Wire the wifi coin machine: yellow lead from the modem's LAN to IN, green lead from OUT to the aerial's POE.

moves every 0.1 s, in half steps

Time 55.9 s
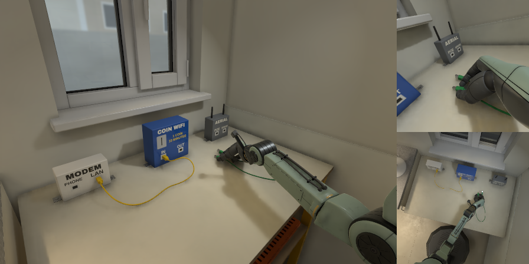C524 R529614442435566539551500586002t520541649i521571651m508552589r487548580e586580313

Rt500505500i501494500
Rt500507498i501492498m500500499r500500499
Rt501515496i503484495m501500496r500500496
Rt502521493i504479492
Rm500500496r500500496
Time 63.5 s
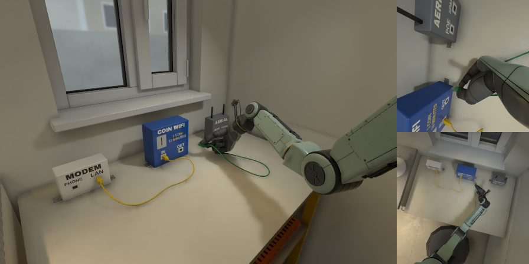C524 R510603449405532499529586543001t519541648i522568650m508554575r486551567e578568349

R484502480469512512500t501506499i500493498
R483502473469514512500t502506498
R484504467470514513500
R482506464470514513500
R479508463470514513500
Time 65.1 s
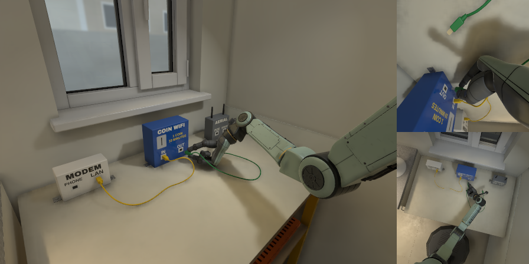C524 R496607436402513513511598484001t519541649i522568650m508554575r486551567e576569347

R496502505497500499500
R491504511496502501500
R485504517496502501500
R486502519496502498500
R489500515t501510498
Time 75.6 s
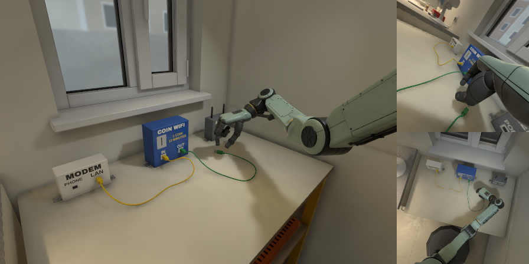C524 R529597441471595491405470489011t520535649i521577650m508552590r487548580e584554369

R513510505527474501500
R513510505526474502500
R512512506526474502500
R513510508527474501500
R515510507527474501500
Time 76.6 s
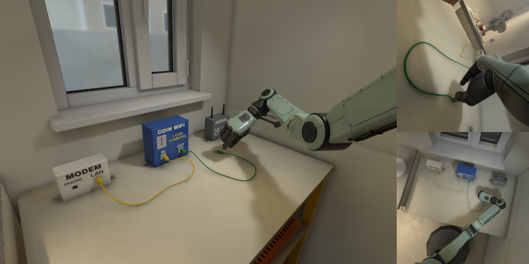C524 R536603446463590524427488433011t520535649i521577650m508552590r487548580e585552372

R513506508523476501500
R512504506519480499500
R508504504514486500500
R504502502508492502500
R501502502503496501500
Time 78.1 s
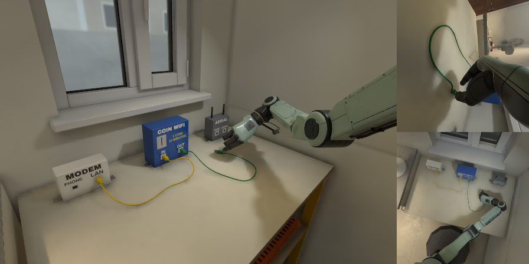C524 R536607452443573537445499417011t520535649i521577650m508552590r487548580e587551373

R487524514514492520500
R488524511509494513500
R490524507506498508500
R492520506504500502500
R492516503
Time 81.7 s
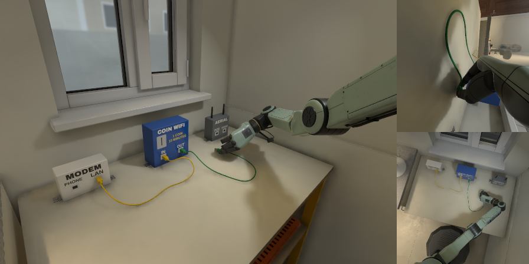C524 R532613455435565539448500415001t520542648i521570651m508554576r486552567e587544379

R502510499t500502499i500498499
Rt500499500i500501500
R500500500
Rt500499500i500501500
Rt500499500i500501500
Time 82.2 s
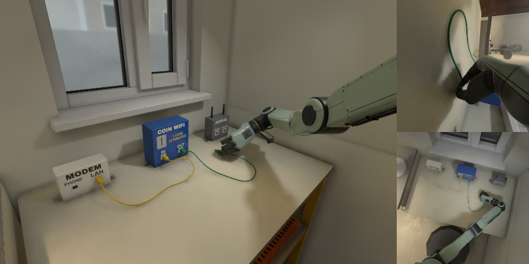C524 R532614455435565539448500415003t519540648i521571651m508554576r486552567e587544380

Rt500497500i499503500
Rt500494500i499507500m500499503r500498504
Rm500500505r500498506
Rt500497500m500499509r500499506
Rr500499507
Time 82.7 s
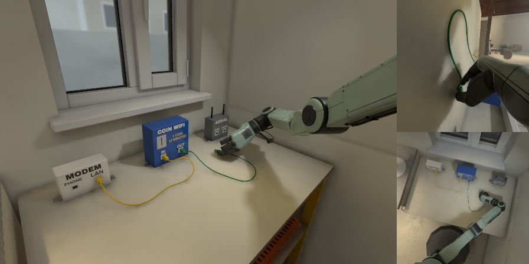C524 R532614455435565539448500415012t519535648i520579651m508553583r487550573e587544380

Ri500499499m500501504r500499506
Rm500500503r500499505
R497500499500504500500m500500503
R494502502500508500500r500499501
R494502502500510500500m500500502
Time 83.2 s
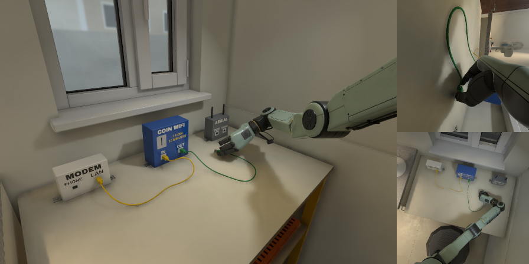C524 R531614455437565542445500417012t519534648i521578650m508553588r487548580e587546378

R494498502501508502500
R496500501500506500500
R498500501500502500500
hold
Rt500501500
Rt500504500i500497500
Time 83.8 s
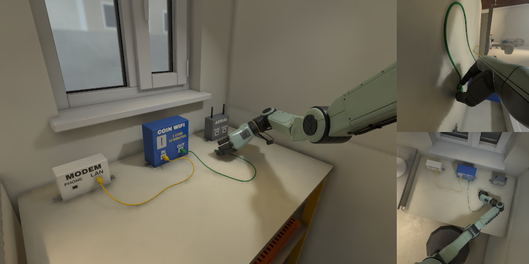C524 R531614455438565544442500419011t519534648i521578650m508553589r487548580e587549375

hold
Rt500504500i500497500
Rt500504500i500496500
hold
Rt500504500i500496500
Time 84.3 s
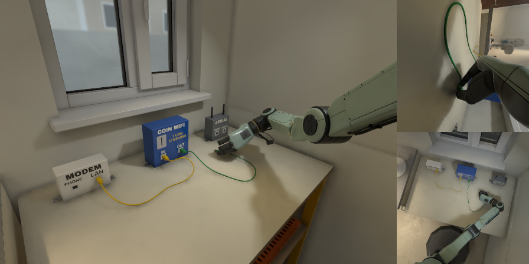C524 R531614455438565544442500419004t519540648i521573650m508553589r487548580e587549375

Rt500504500i500496500
Rt500499500i500499500
Rt501506498i501494498m500500499r500500499
Rt501513496i502488496m500500496r500500496
Rt502517494i503484494
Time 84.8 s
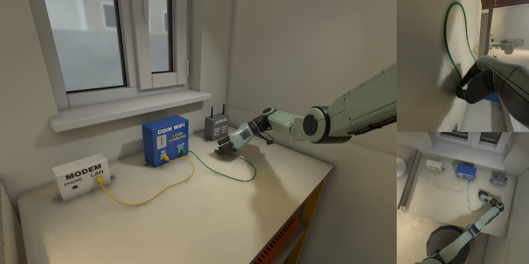C524 R531614455438565544442500419000t519542648i521570650m508553587r487548578e587549375

Rm500500496r500500496
R500496500t502516495i503483494m500500496r500500497
R500492500m500500496r500500497
R500484500m500500496r500501497
R500476500i502484494m500500496r500501497
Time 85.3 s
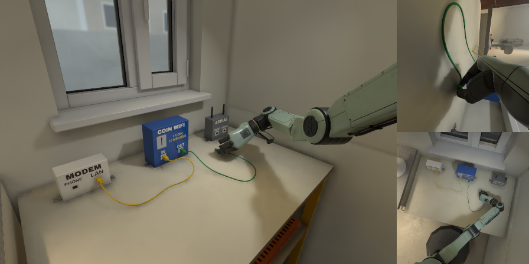C524 R531613455438565544442500419000t519543648i522570650m508553581r487548573e587550374

R500472500
R500472500m500501497r500501497
R500480500
R500488500
R500494500t503516495m500500499r500502499
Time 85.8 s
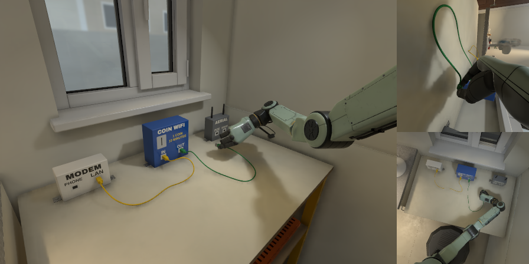C524 R531606455438565544442500419000t519543648i521570650m508554576r487550568e587551373

hold
hold
R488496494502496499500
R475490488503492498500
R458484478507488493500
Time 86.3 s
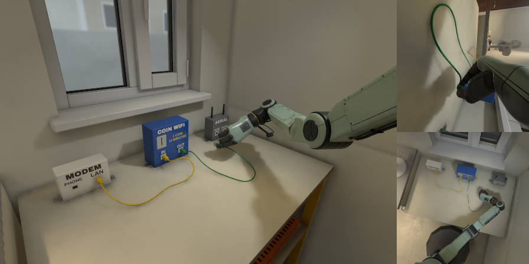C524 R528605454437565543444501417000t519543648i521570650m509554576r487552568e585552372

R442476469510482490500
R427474458513476491500
R417474450515474490500
R414478446516474491500
R414480443517474493500
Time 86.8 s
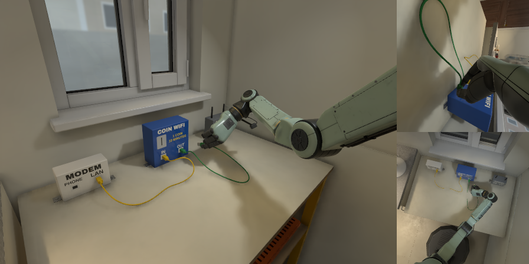C524 R508598442435566538464517408000t519543648i521570650m509554576r487552568e574555366

R415490440518478495500
R416498439520480498500
R418506438523482501500
R418512438522486504500
R422520440525490505500
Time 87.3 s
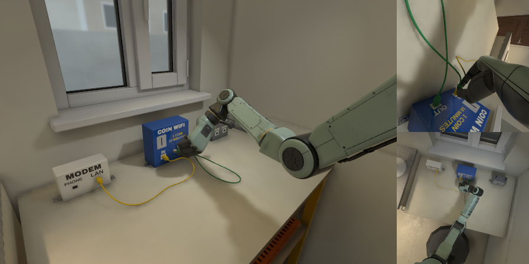C524 R484598425430560539481537409000t519543648i521570650m509554576r487552568e565562354

R428524442528494505500
R440522452532496504500
R455518463534500503500
R478510476535504498500
R499502488534508493500
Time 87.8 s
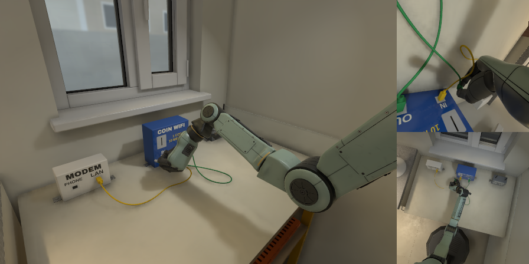C524 R469603414428545553483563424000t519543648i521570650m509554576r487552568e563570338

R519492499534510489500
R535486508531510486500
R549482515531510481500
R560482524530512479500
R569486533527514479500
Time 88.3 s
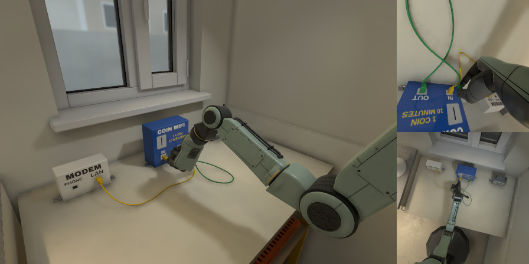C524 R481599417440536572488585448000t519543648i521570650m509554576r487552568e568575328

R573490539525516480500
R577494549524520481500
R579500557521522481500
R576506564519522485500
R574510568517522486500
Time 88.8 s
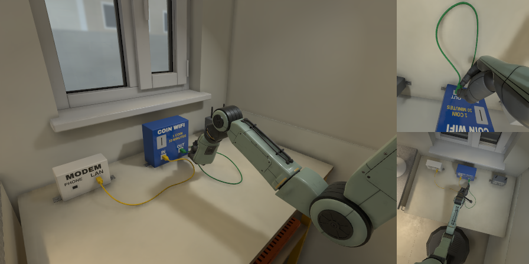C524 R502597432459528587497595468000t519543648i521570650m509554576r487552568e572576325

R575512572514522488500
R573514574513522491500
R573518574513522494500
R570520573511522495500
R567518568508520494500
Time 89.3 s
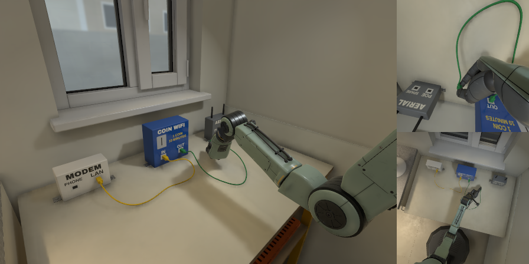C524 R523601452479519596500598481000t519543648i521570650m509554576r487552568e574575330

R563518563507518495500
R558516555506516498500
R553514548506514498500
R546514541506512498500
R536512538504510499500
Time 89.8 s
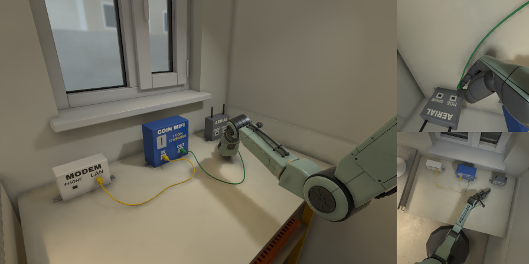C524 R538605467493512599500599488000t519543648i521570650m509554576r487552568e574573337

R527512532502508499500
R517512525
R507506517500502500500
R500504510500502500500
hold
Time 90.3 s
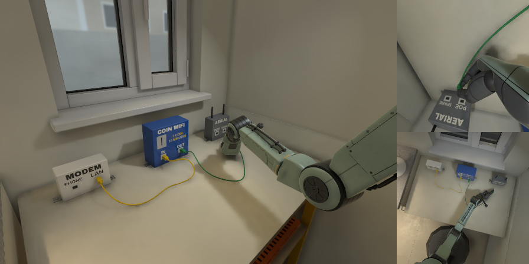C524 R542607473497511599500599489000t520543648i521570650m509554576r487552568e573571341

hold
hold
R495500506
R489500512
R480500521
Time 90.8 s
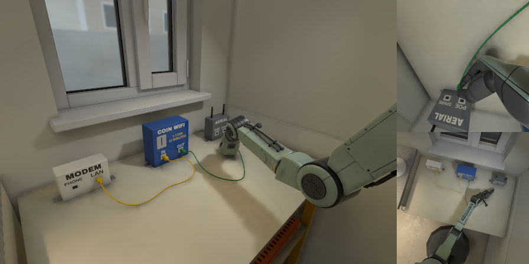C524 R541607475497511599500599489000t520543648i521570650m509554576r487552568e572570343

R477502526
R476502529
R477502526499500498500
R480500521
R484500516
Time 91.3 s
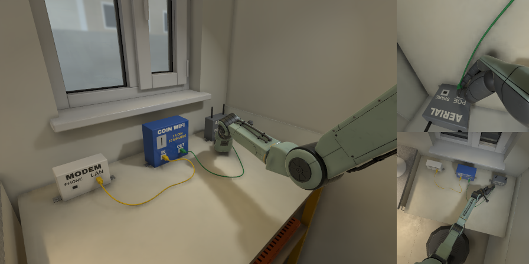C524 R535607482497511599501599489000t520543648i521570650m509554576r487552568e567564351

R489500512
R492498510
R493500507
R493500507
R493498507
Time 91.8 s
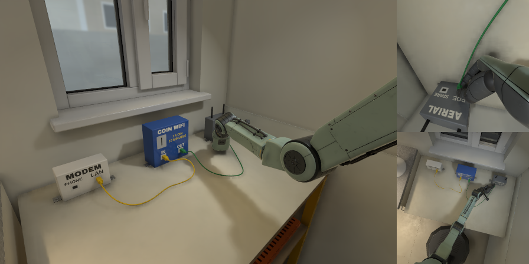C524 R532607484497512599501599488000t520543648i522570650m509554576r487552568e566562354

R494500509
Rt501517494i503483494
hold
hold
R495498506t501524491i504475490
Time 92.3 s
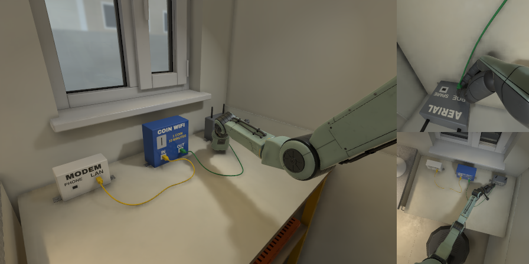C524 R532607485497512599501599488000t520544648i522570650m509554576r487552568e565561355

R492498510t502529488i505471487
R490498514t503529488
R490494517
R486494522i505470486
R484492526
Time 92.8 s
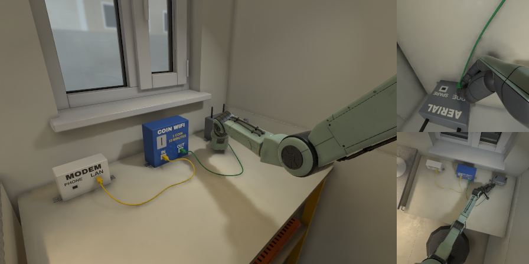C524 R531607486498512599501599488000t521545648i522570650m509554576r487552568e564560357

R484492526
R485490525
R489490522
R489490522
hold
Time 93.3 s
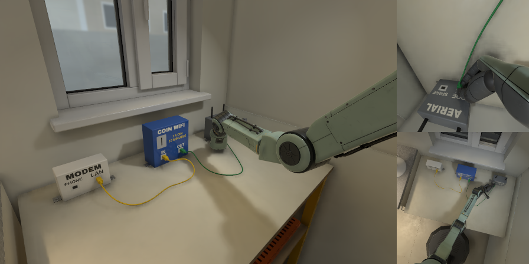C524 R530608487498513599501599487000t521546647i522570650m509554576r487552568e563559358

hold
R495496511
R501500502t501521492i503476491
R503500501t500507498i501492498
Rt501500500i501500500
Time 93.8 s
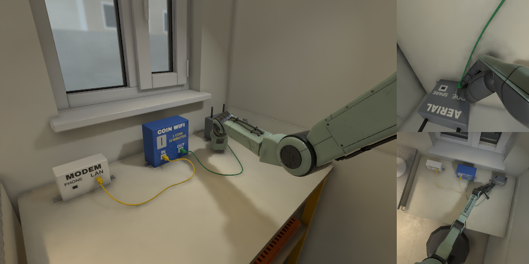C524 R531608486497512599501599488000t520544648i521571651m509554576r487552568e564560357

Rt501500500i501500500
Rt501500499i501500499
Rt500499499i500500499
Rt500498500i499501500
Ri499501500
R501500497
